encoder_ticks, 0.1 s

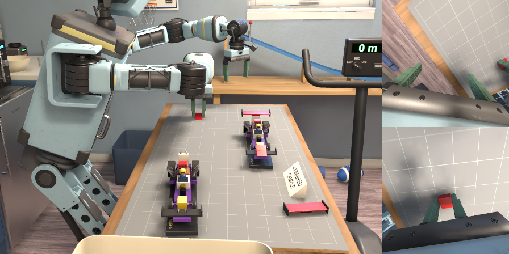R joints 108 -3 -91 85 85 -89 -2, 427 98 24, 0 0 -100, 100 -1 0, 29. L joints 125 35 -96 72 -82 94 -17, 604 260 142, 0 0 -100, -80 -59 0, 110. Torso joints 436. Base. Camera 334 -1452 528, 4 94 -34, 100 -4 -1
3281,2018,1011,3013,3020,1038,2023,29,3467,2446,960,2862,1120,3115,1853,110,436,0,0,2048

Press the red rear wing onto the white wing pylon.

3281,2018,1011,3013,3019,1038,2024,0,3467,2446,960,2862,1120,3115,1853,110,436,0,0,2048
